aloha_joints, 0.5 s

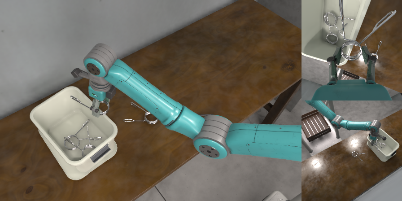R joints -29 50 70 3 -112 1, 967 376 186, 9 11 -99, 49 -87 -5, 58. Camera 431 550 961, 47 -34 -81, -59 -81 0
[-0.500, 0.879, 1.213, 0.053, -1.955, 0.011, 0.60]

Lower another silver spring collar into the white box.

[-0.615, 0.956, 0.957, 0.091, -1.841, 0.414, 0.46]
